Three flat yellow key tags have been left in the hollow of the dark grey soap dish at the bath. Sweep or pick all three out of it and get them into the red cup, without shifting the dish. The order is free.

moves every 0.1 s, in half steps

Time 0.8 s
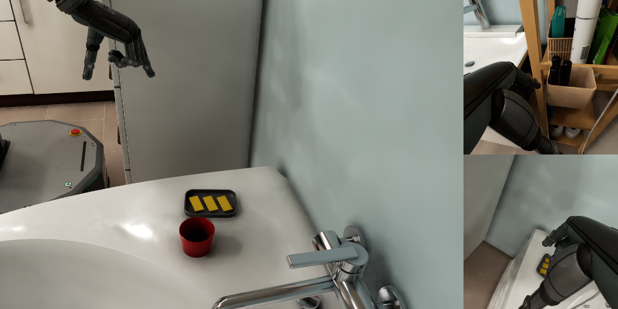C537 R438601454500600500598500520081t518487647i519619649m507552595r488548583l475544583e367514383 L412585761537588530563500423114t518513647i525376648m505376649r485375645l467377622e329565718

Rm500499492l500500483
Ri499501500r500500498l501501493
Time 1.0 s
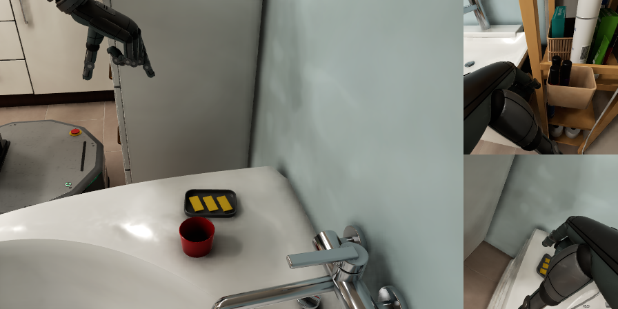C537 R438601454500600500598500520080t518487647i519619649m507552592r488548580l474545575e367514383 L412585761537588530563500423114t518513647i525376648m505376649r485375645l467377622e329565718

R498500496502502499500t500503501i499498500l501501496
R499502494504504498500t500507501i500494500r500500499
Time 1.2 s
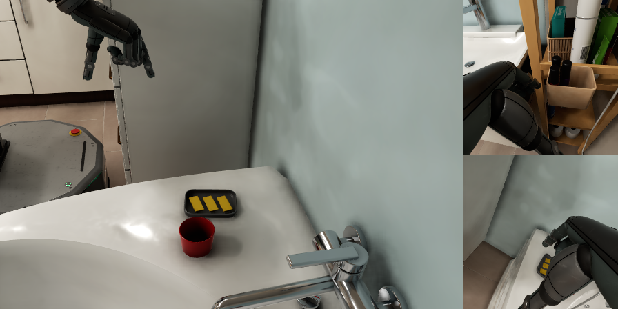C537 R438601454500600500598500520080t518488647i518619649m507552589r488548579l475546572e367514383 L412585761537588530563500423114t518513647i525376648m505376649r485375645l467377622e329565718

R505508488505508497500t500510501i500491500
R511516483509514495500t500511500i500490499
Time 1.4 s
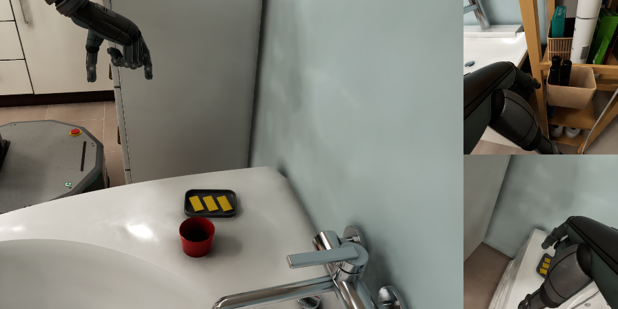C537 R439602453501600502599499517067t518496648i518611650m507552589r488548579l475546571e367514383 L412585761537588530563500423114t518513647i525376648m505376649r485375645l467377622e329565718

R519524476515522494500t500510500i500490500
R523532470519528492500t500510500i500490500
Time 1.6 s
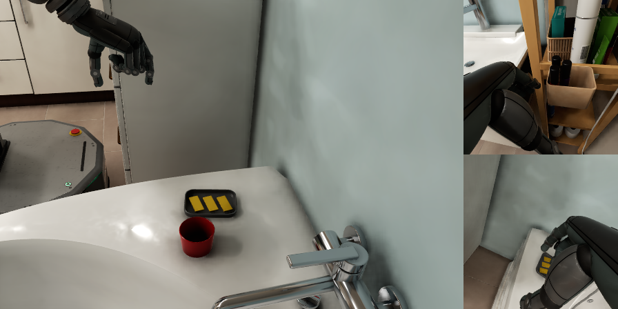C537 R441605451503600507599496510058t518502648i518604649m507552589r488548579l475546571e365519381 L412585761537588530563500423114t518513647i525376648m505376649r485375645l467377622e329565718

R527538466519532490500t500511500i500490500
R529540465521536489500t500511500i500489500
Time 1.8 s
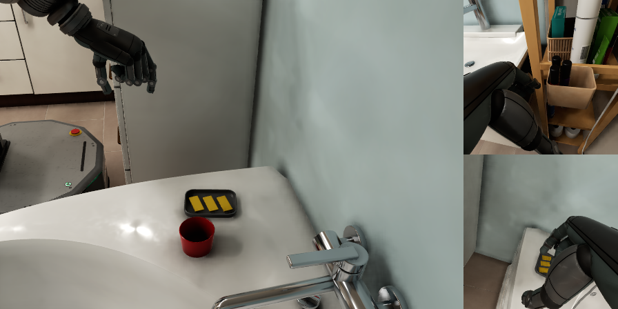C537 R444608449507599513600493499048t518509648i518598649m507552589r488548579l475546571e361527380 L412585761537588530563500423114t518513647i525376648m505376649r485375645l467377622e329565718

R530542462521536489500t500510500i500489500
R530542462521536489500t500510500i500489500
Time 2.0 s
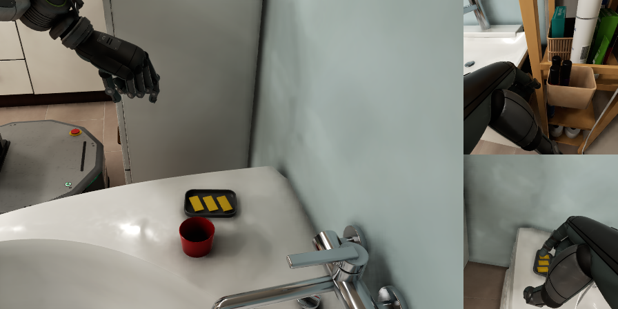C537 R447612446511598519599491488038t518515648i518591649m507552589r488548579l475546571e357537379 L412585761537588530563500423114t518513647i525376648m505376649r485375645l467377622e329565718

R528542463521536489500t500510500i500495500
R528544463521538489500t500510500i500495500
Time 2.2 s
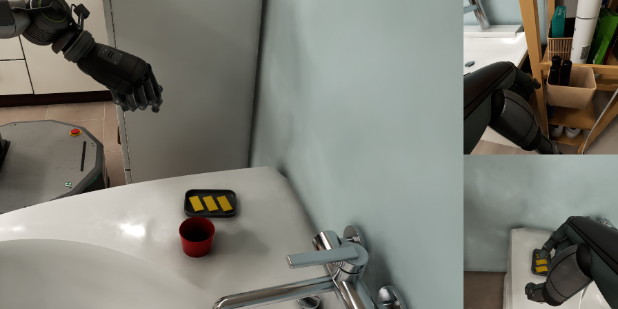C537 R450616443517596524596489476030t518522648i518587649m507552589r488548579l475546571e353546380 L412585761537588530563500423114t518513647i525376648m505376649r485375645l467377622e329565718

R530544462520538487500t500499500
R531546464520538487500t500503499i500492499m500500498r500500499l500501499
